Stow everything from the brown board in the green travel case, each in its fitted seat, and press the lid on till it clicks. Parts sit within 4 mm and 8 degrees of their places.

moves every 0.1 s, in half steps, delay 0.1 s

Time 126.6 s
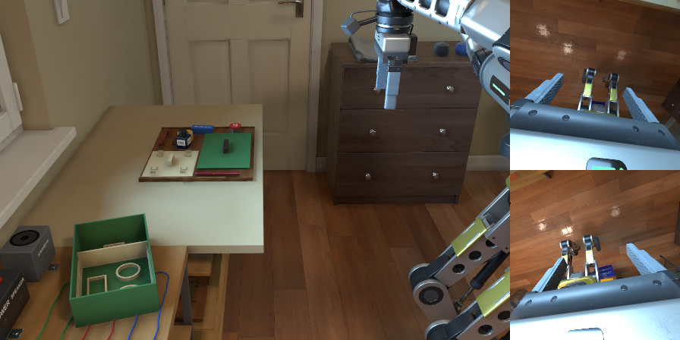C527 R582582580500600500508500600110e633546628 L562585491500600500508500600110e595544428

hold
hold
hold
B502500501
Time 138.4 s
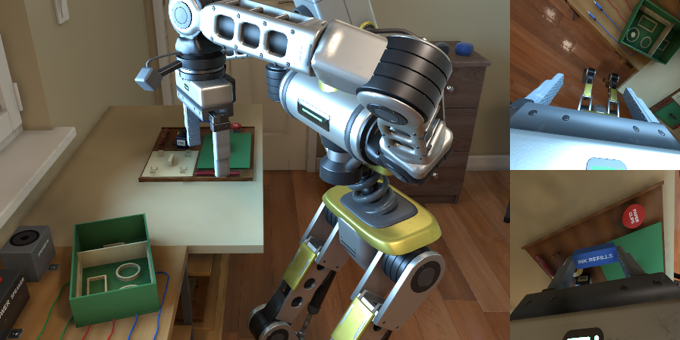C527 R456654646499600501598501480073e520587615 L479585425500600500457500590110e539543387

R477478394498516500500
R476486389498516500500
R476494389498518500500
R476498389500518500500
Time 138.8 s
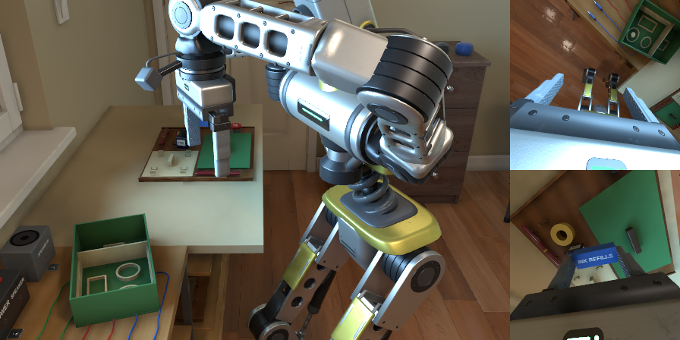C527 R451650623500600500595500468073e523585614 L479585425500600500457500590110e539543387

R476500389500518500500e473506502
R476500387498518500500
R476500389498518502500
R476500389498518500500
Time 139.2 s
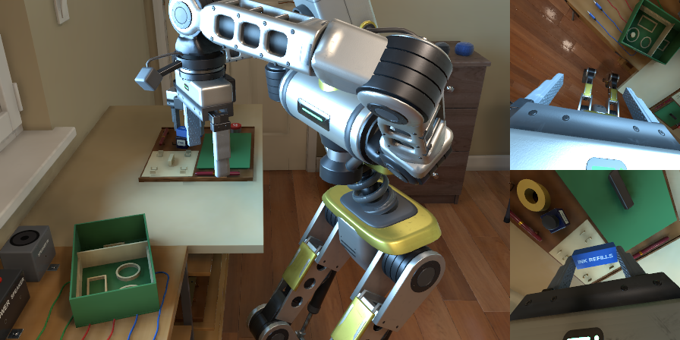C527 R446650599500600500589500455073e517585615 L479585425500600500457500590110e539543387

R476500389498518500500
R475502391500518500500
R475500391500518500500
R476500389500518500500
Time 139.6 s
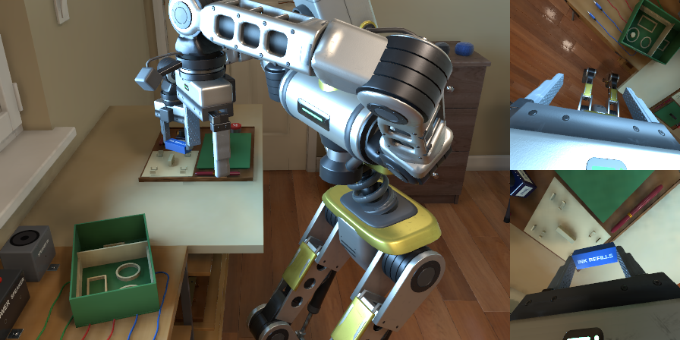C527 R441650575500600501583501444073e504586614 L479585425500600500457500590110e539543387

R476500389500518500500
R478500390498518502500
R476500389498518502500
R476500389500516500500
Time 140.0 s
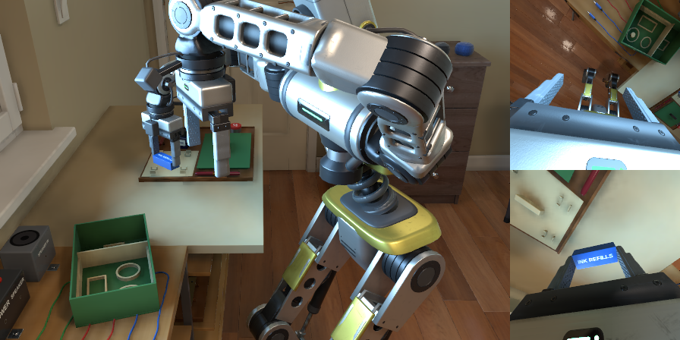C527 R436650551499600500575500434073e485589608 L479585425500600500457500590110e539543387

R475500391500516500500
R475500391500518500500e413514431
R476500389498518500500e418508421
R476500389500518502500e427506419
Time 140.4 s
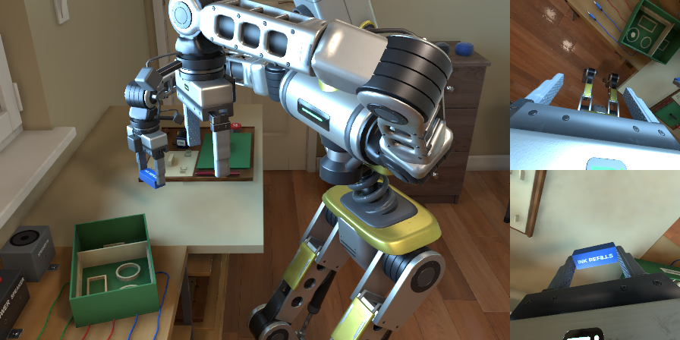C527 R431650528500600500566500425073e464593595 L479585425500600500457500590110e539543387

R478500390500518502500
R478500390500518500500
R476500389498518500500
R475500391498516502500
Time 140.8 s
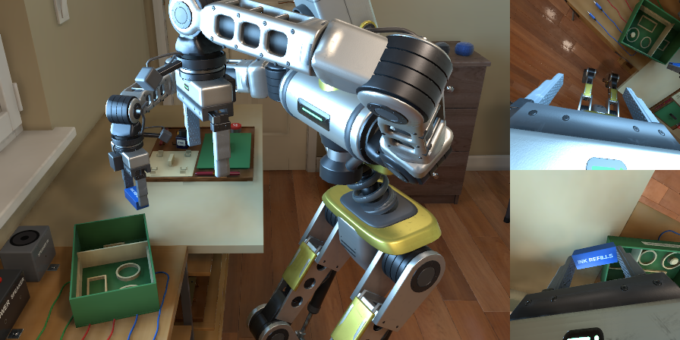C527 R426650504500600501555500416073e450595575 L479585425500600500457500590110e539543387

R475498391500516502500
R476500389500518502500
R476502389498518502500
R475504391498516502500
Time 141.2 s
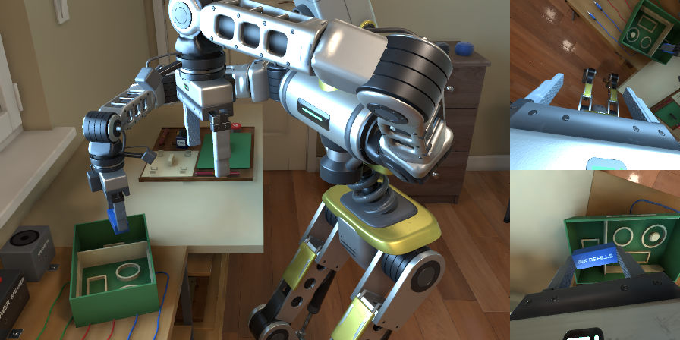C527 R421650480500600501543501410073e442596552 L479585425500600500457500590110e539543387

R475514393500516502500
R477528398500518502500
R480548416498516502500
R485562439498514502500
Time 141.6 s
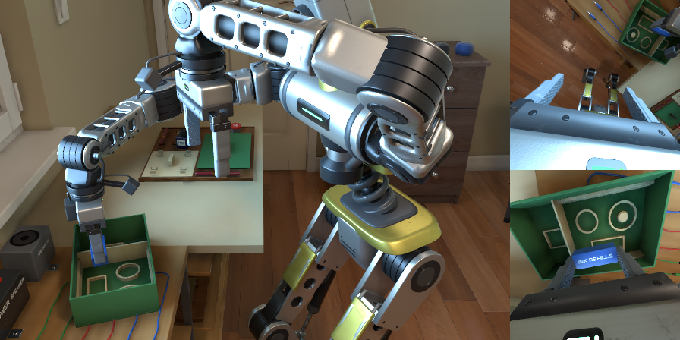C527 R416654457500600501531501405073e443598527 L479585425500600500457500590110e539543387

R490562468
R496548489
R498528500500500500500
R498512502
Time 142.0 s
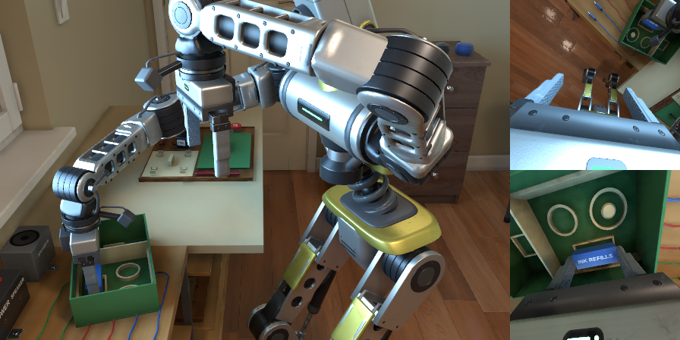C527 R415665451499600500527500404073e446603516 L479585425500600500457500590110e539543387

hold
hold
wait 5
R502502500
R504504501498500498500
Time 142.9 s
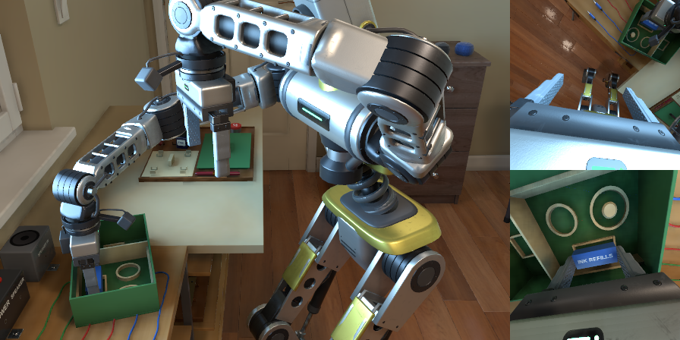C527 R415666451500600500527500404073e447604515 L479585425500600500457500590110e539543387

R504506501
R502506500
R500510500
R500514500
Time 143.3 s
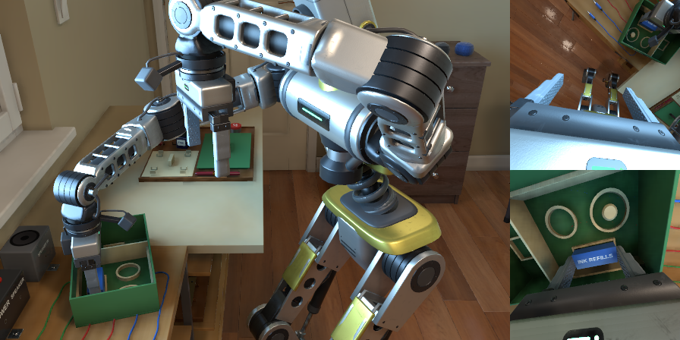C527 R415667451501600499527499404073e446604516 L479585425500600500457500590110e539543387

R500512500
R500508500
R500504500
R500502500
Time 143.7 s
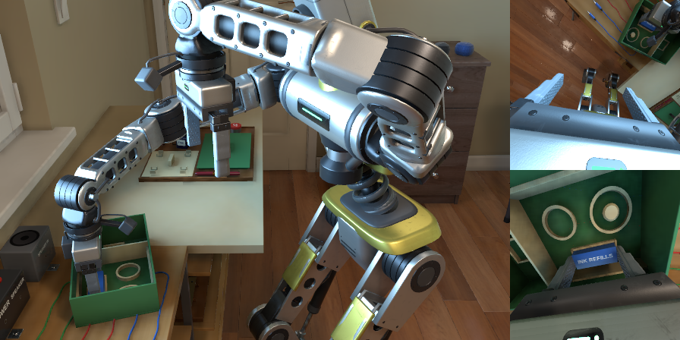C527 R415670451501600500527499404073e447605516 L479585425500600500457500590110e539543387

hold
hold
R500502500500500500511
hold
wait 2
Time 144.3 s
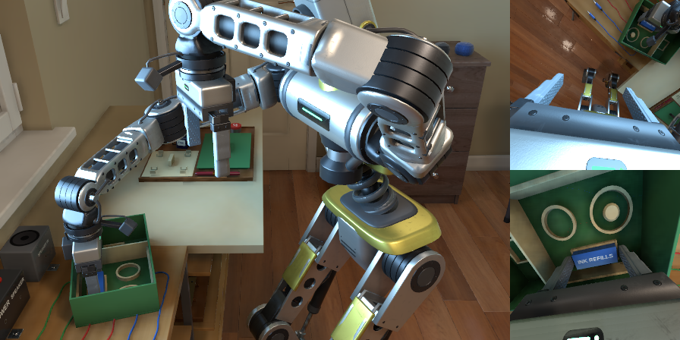C527 R415670451500600500527500404084e447606515 L479585425500600500457500590110e539543387

R500486500
R500464500
R500438512500498500486
R503418533500494500500
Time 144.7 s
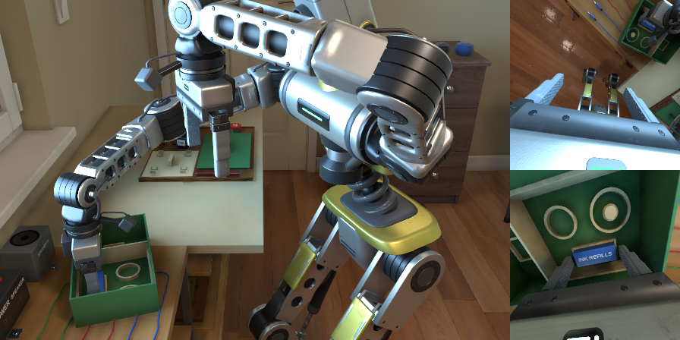C527 R415667451500600500527499404084e446604516 L479585425500600500457500590110e539543387

R508418558500490500500
R511434580500490500500
R512454597500488498500
R511470605500486498500
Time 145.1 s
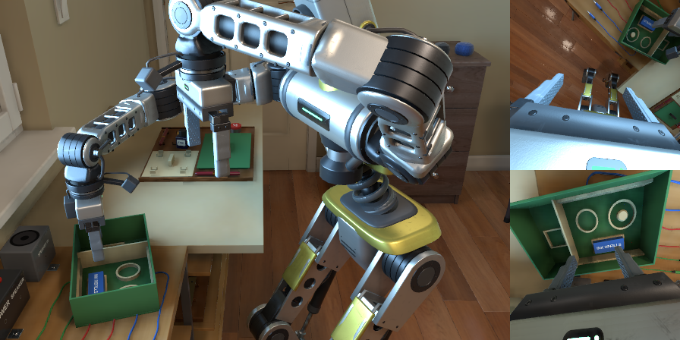C527 R417651463500600499533500405070e442597531 L479585425500600500457500590110e539543387

R512482609500486498500
R514490611500488498500
R514496611502488498500
R514500611502488498500
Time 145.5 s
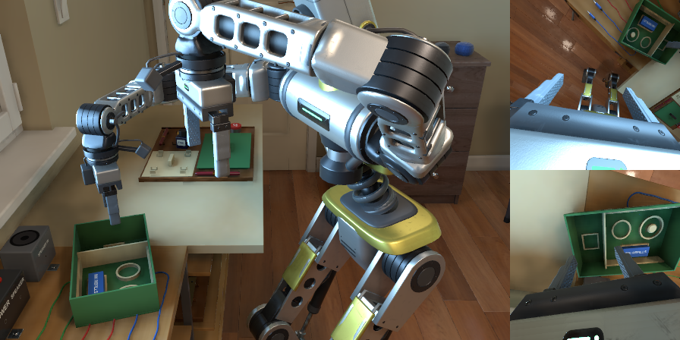C527 R419646485500600499541499409070e442595554 L479585425500600500457500590110e539543387

R514502611500486498500e536488600
R514502611500486500500e544488597
R512500609500488500500
R512500609500488498500
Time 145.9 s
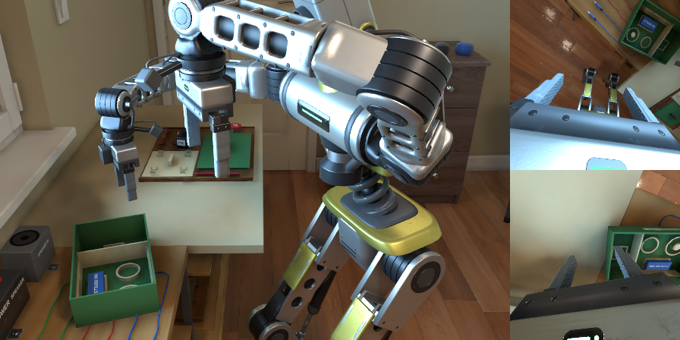C527 R422646509500600499550499414070e450594576 L479585425500600500457500590110e539544387

R514502611502488498500
R514500611502488500500
R512500609500488500500
R512500609500488498500
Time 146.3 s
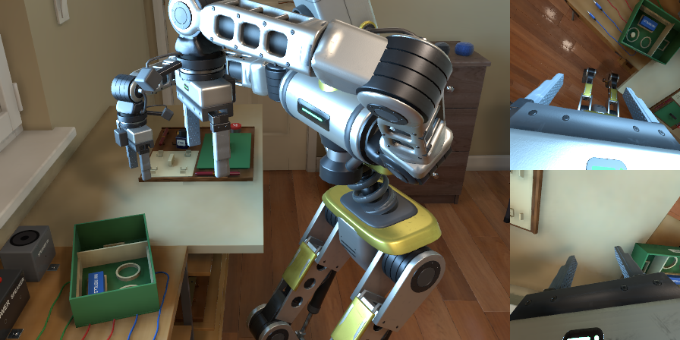C527 R425646533500600500558500418070e464592594 L479585425500600500457500590110e539543387

R512500609502486498500
R514500609502486500500
R514500609500488500500
R512500609500488500500
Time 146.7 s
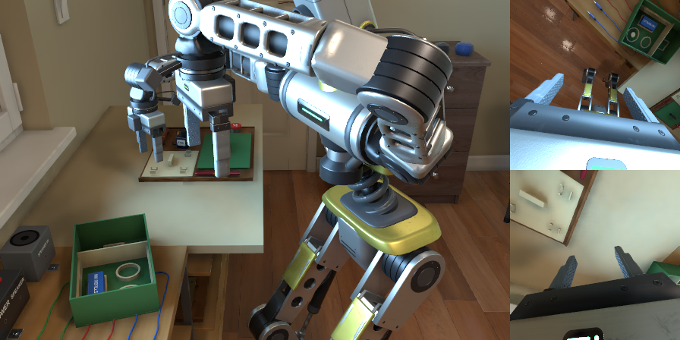C527 R428646557500600500566500425070e480590606 L479585425500600500457500590110e539543387

R512500609500488500500e565492526
R514500609502488500500e562498521
R514500609500488500500
R512500609500486500500
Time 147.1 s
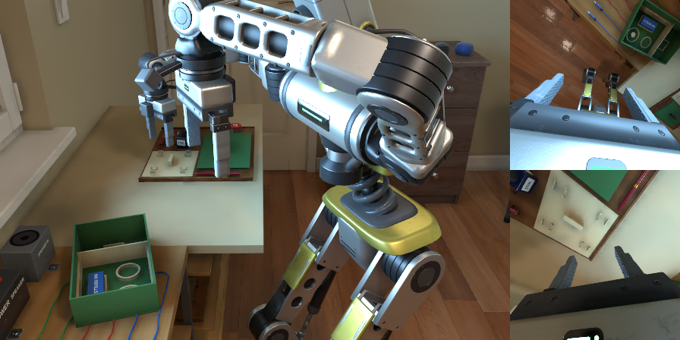C527 R430646580500600500572500431070e495588612 L479585425500600500457500590110e539543387

R512500609502486500500
R512500609502488500500
R512504609500488500500
R514508609500486500500e518502503
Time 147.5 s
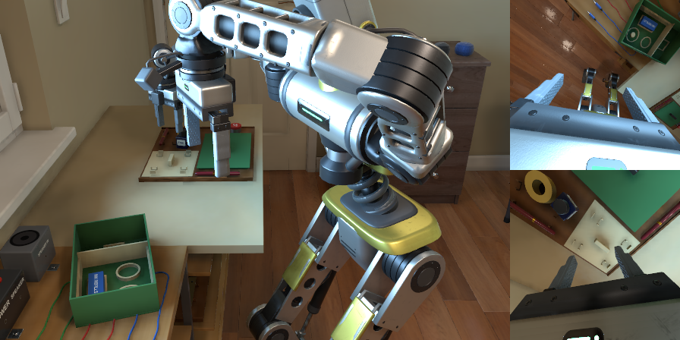C527 R433646604500600500578500438070e504586614 L479585425500600500457500590110e539543387

R512514609502486500500e510506501
R513522607502488500500e500504500
R510534596500488500500e490506499
R509548580500488500500
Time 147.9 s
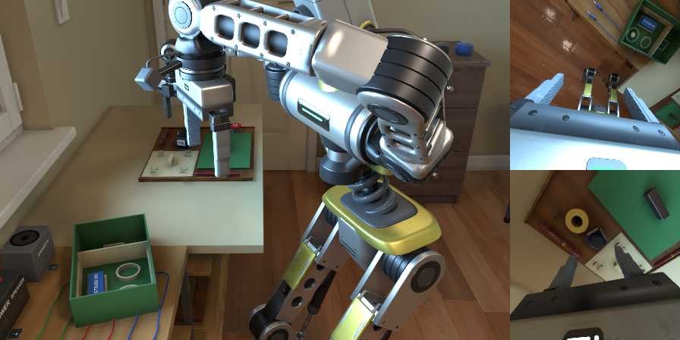C527 R436649627500600500584500446070e506587614 L479585425500600500457500590110e539543387

R506552555502490500500
R502546529
R501532510
R500518502
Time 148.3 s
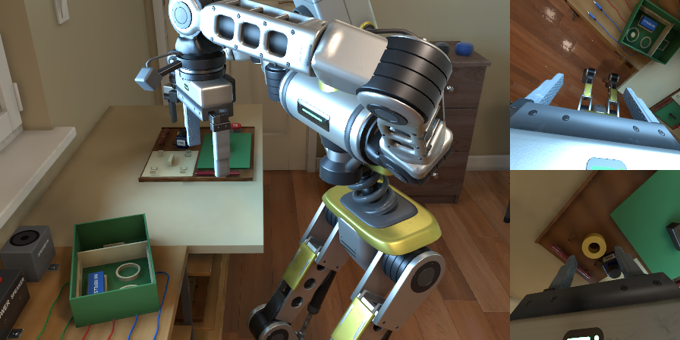C527 R437659640500600500587499451070e503589614 L479585425500600500457500590110e539543387

hold
hold
hold
hold
R500512500
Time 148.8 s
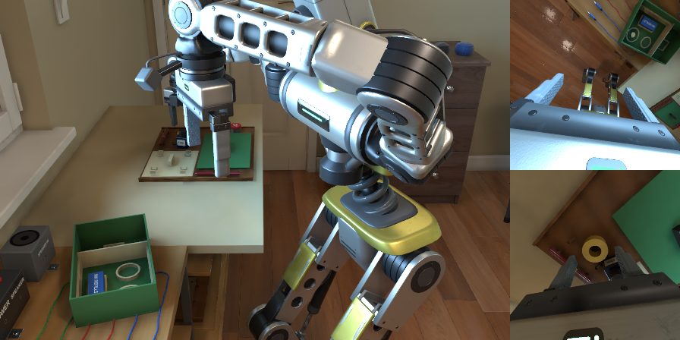C527 R437661640500600500587500451070e502589614 L479585425500600500457500590110e539543387

R500526500
R498530500
R498528500
R500520498
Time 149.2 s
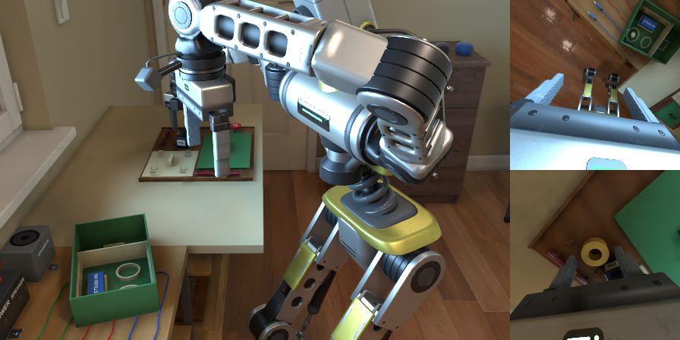C527 R437666640500600500587500451070e501589613 L479585425500600500457500590110e539543387

R500514500
R500506500
hold
hold
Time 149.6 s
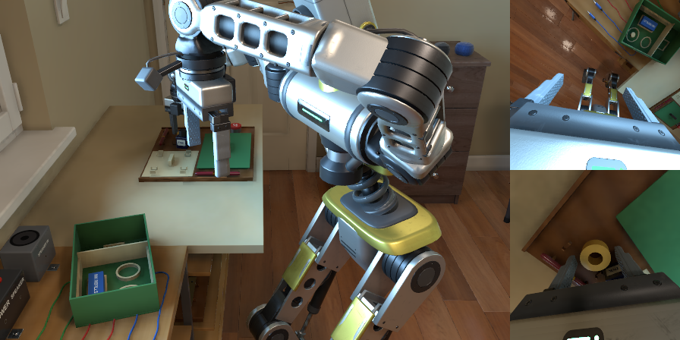C527 R437669640500600500587500451070e499590613 L479585425500600500457500590110e539543387

R500500500500500500460
R500500500500500500460
R500500500500500500460
R500500500500500500490
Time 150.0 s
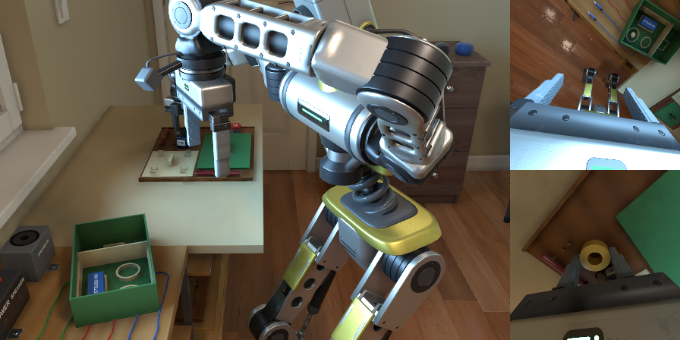C527 R437669640500600500587500451051e500589613 L479585425500600500457500590110e539543387

R500500500500500500490
R500500500500500500490
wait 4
R500478500
R500452498
R500426484e530492504
R499414464e532492505
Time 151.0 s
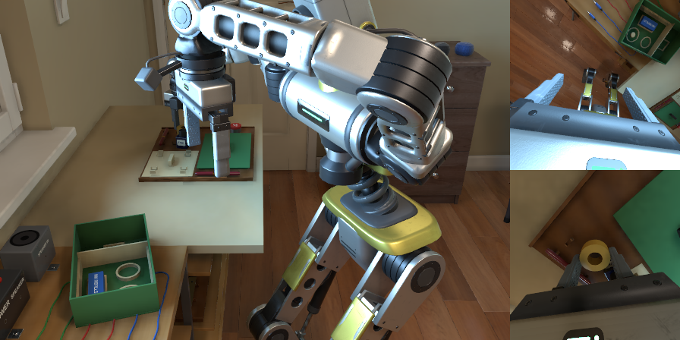C527 R437662640500600500587500451051e501589613 L479585425500600500457500590110e539543387

R499422437e530494504
R498442415
R496462400
R497474394
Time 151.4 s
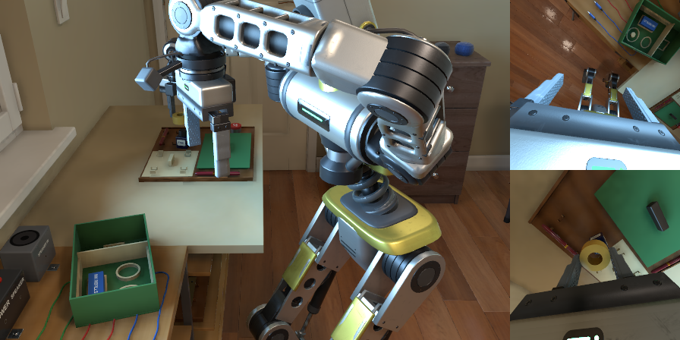C527 R437648628500600501587500451051e508587614 L479585425500600500457500590110e539543387

R497484393
R498492391
R496498390e484508500
R496500390
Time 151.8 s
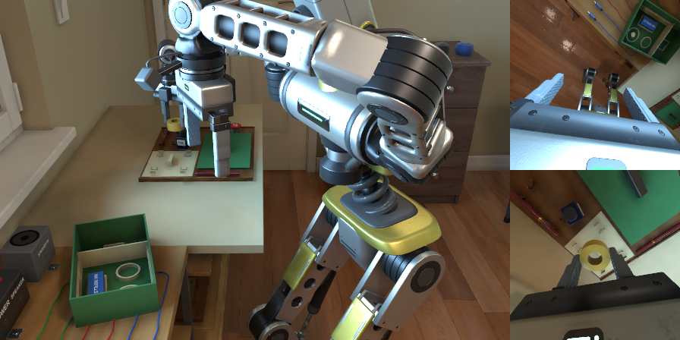C527 R437644602500600501587500451051e508585614 L479585425500600500457500590110e539543387

R496500390
R498502391
R498500391
R498500391
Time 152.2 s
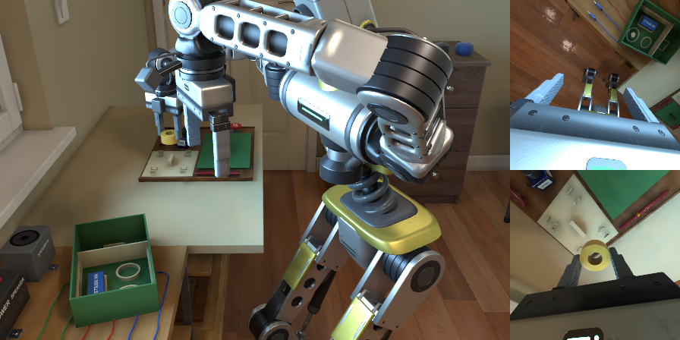C527 R436644578500600501587500451051e500587613 L479585425500600500457500590110e539543387

R495500392
R495500392
R497500393
R497500393
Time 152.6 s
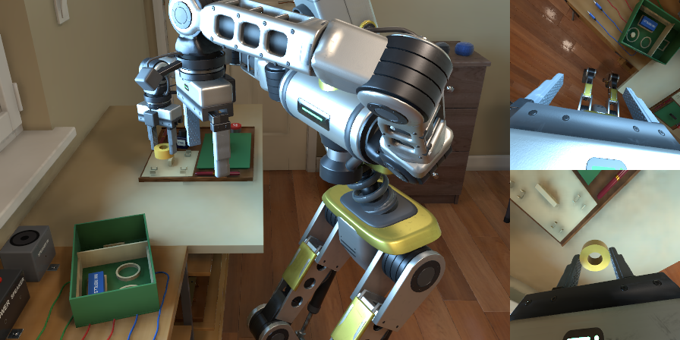C527 R435644555501600500587500451051e486589609 L479585425500600500457500590110e539543387

R496500390
R498500391
R497500393
R497500393e426510429
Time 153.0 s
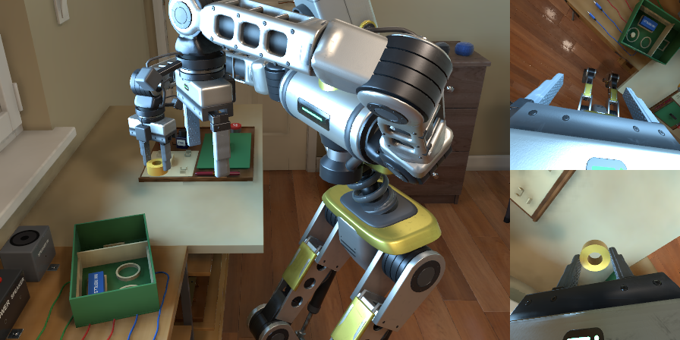C527 R435644531501600500587500451051e468592598 L479585425500600500457500590110e539543387

R495500392500502502500e429504419
R496500390e436506414
R498500391e443504409
R497500393
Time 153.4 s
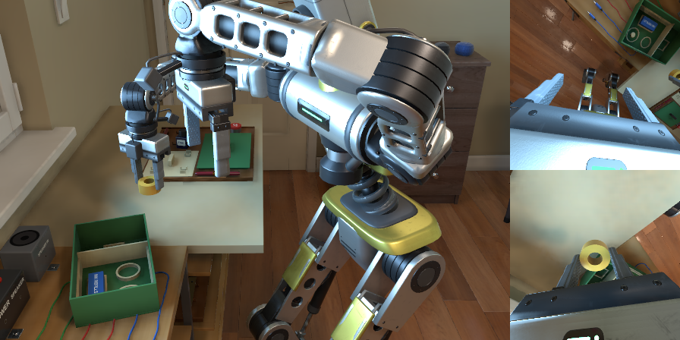C527 R434644508500600501587500451051e453594580 L479585425500600500457500590110e539543387

R497500393
R497500393
R497502393
R495504392
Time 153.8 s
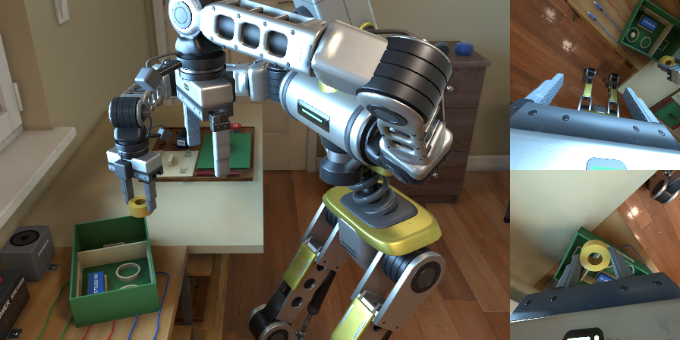C527 R434644485500600501587500451051e443595558 L479585425500600500457500590110e539544387

R495510392
R497518394
R497530398
R496544404
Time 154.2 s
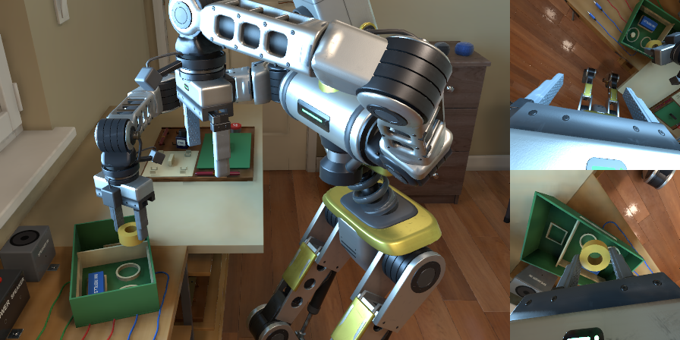C527 R433647462500600501587500450051e441596535 L479585425500600500457500590110e539544387

R497558423
R498568447
R498560473
R497546492
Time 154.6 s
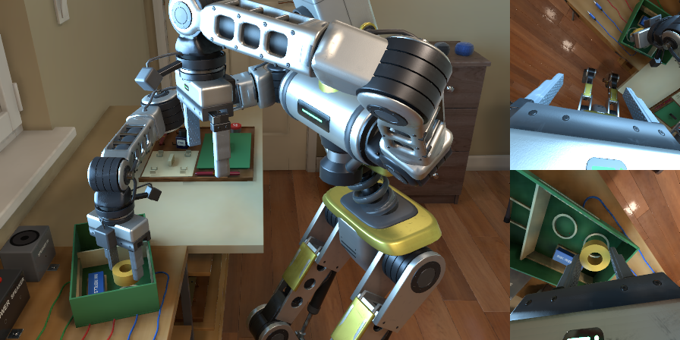C527 R433660447500600501587500450051e445601518 L479585425500600500457500590110e539544387

R498526500
R500510500
hold
hold
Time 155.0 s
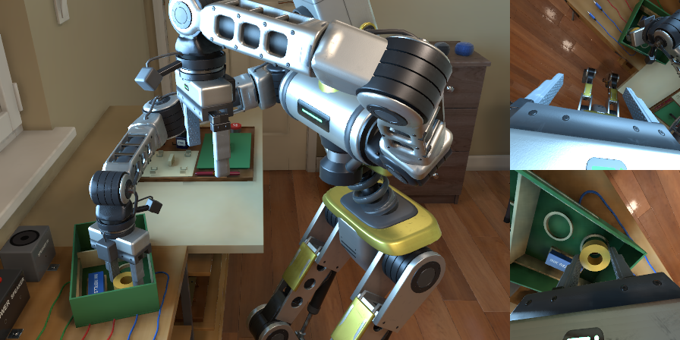C527 R433664446500600500587500451051e446604517 L479585425500600500457500590110e539544387

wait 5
R500504500
R500506502500498498500
R502508502
R500510500500500500500
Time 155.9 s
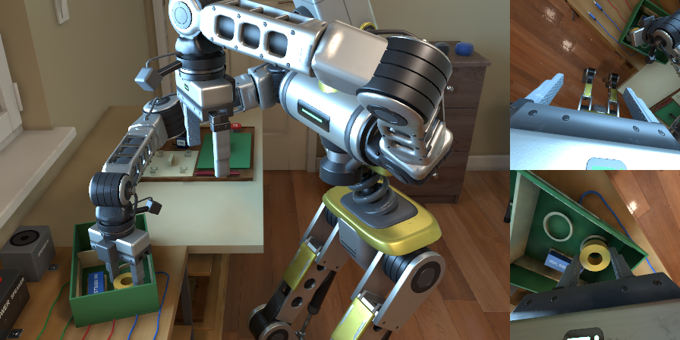C527 R433665446501600500587500451051e446604517 L479585425500600500457500590110e539544387

R500516500
R500520500
R500520500
R500514500
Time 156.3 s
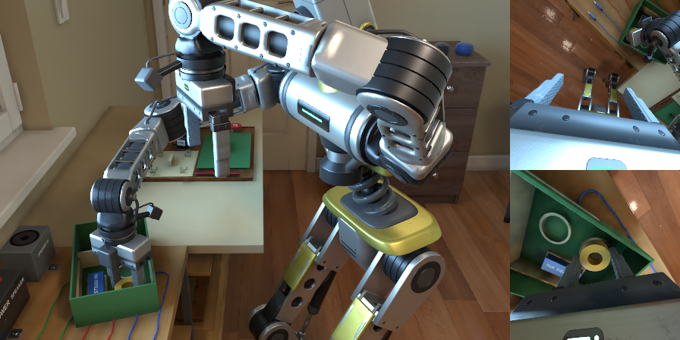C527 R433669446500600500587500451051e446606517 L479585425500600500457500590110e539544387

R500508500
hold
hold
R500504500500500500511
hold
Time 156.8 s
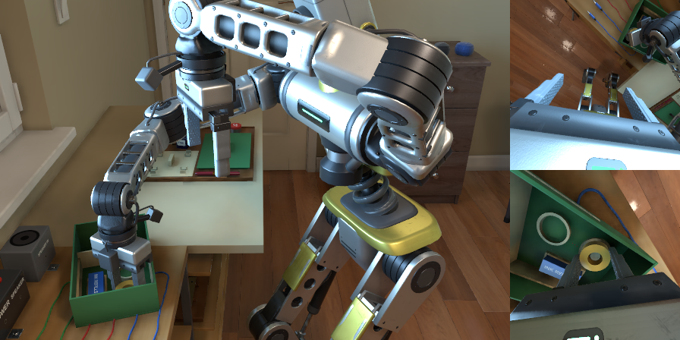C527 R433670446500600500587500451051e447607517 L479585425500600500457500590110e539544387

hold
hold
R500484500
R500462500
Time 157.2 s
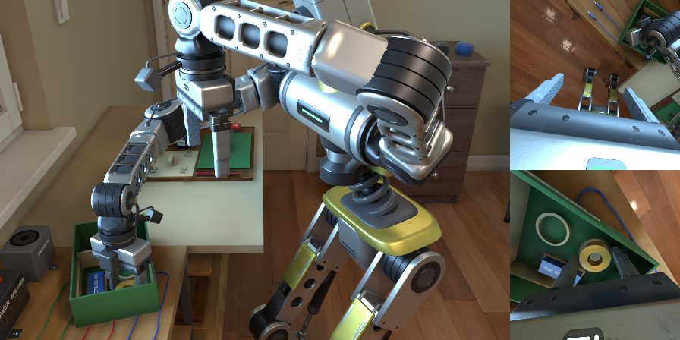C527 R433670446500600500587500451062e447607517 L479585425500600500457500590110e539544387

R503434510
R506414525
R511410548500500500495
R516422571
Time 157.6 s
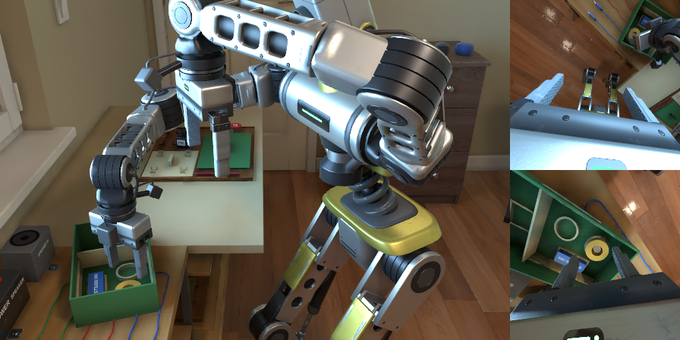C527 R434655450500600500587500451061e444601520 L479585425500600500457500590110e539544387

R519442590
R522460602
R525476607
R525486609
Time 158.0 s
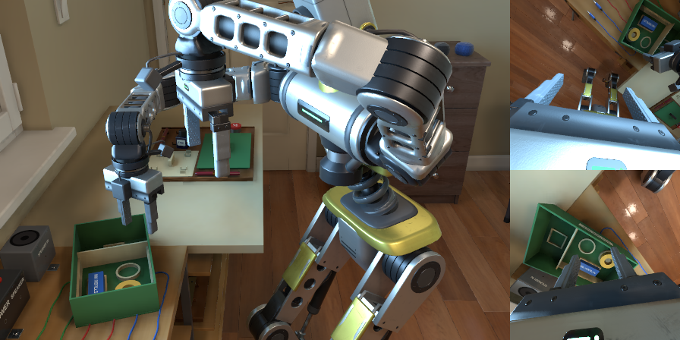C527 R438644470500600500587500451057e441595539 L479585425500600500457500590110e539544387

R524494611
R524498611
R526500611
R526502611
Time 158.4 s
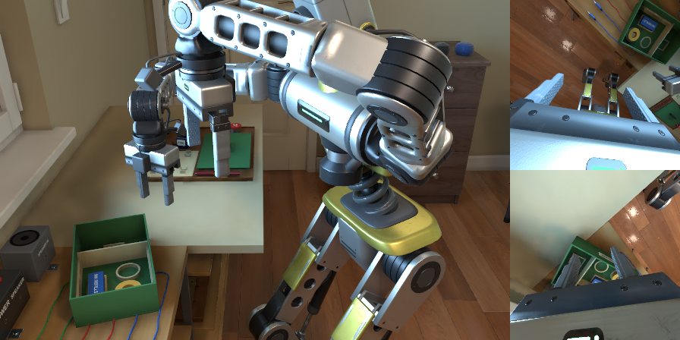C527 R443642493500600500587500451057e444595562 L479585425500600500457500590110e539544387

R526502613
R526502613
R526502611
R524502611
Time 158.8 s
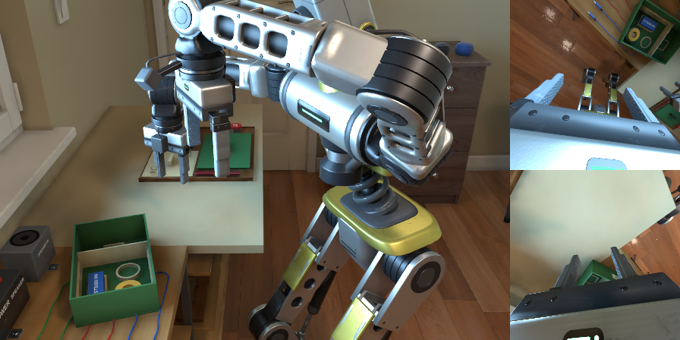C527 R448642517500600500587500451057e456594586 L479585425500600500457500590110e539544387

R524500611
R526500611
R527500609
R525500609
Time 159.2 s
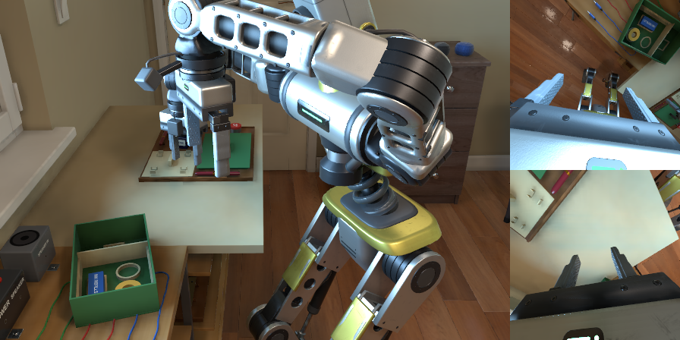C527 R454642541500600500587500451057e479590605 L479585425500600500457500590110e539544387

R524500611e634482540
R524500611e630492525
R525500609
R525502609
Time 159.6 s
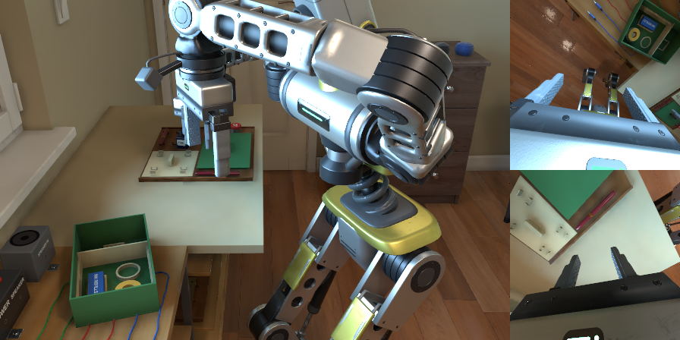C527 R459642564500600500587500451057e508587614 L479585425500600500457500590110e539543387

R524500611
R526500611
R527500609e575500485
R525500609e561502485
